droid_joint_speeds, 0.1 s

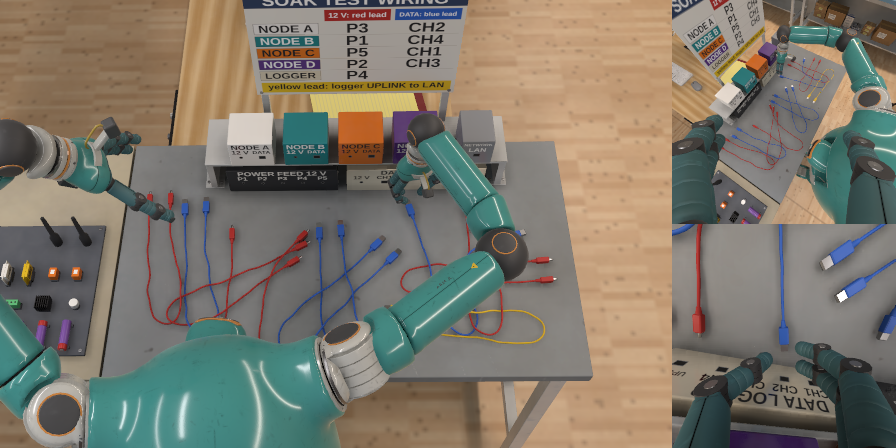R joints 59 85 -45 88 92 -85 -77, 480 -462 931, 5 4 -100, -8 100 4, 24, tips 0 -21 146, 12 20 147, -12 20 147. L joints 130 59 -37 96 -54 96 -71, 295 29 1414, 19 -60 -78, -95 -30 0, 126, tips 0 75 145, 12 -74 147, -12 -74 147. Torso joints 466. Base. Camera -428 -143 2433, 50 -8 -86, -19 -98 -2

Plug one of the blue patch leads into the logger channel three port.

[-0.30, 0.04, 0.01, 0.12, -0.01, 0.35, 0.08, 0.81, 0.000, 0.000, 0.000, 0.000, 0.000, 0.000, 0.000, 0.000, 0.000, 0.00, 0.00, 0.00, 0.00, 0.00, 0.00, 0.00, 0.00, 0.000, 0.000, 0.000, 0.000, 0.000, 0.000, 0.000, 0.000, 0.000, 0.000, 0.000, 0.000, 0.00]
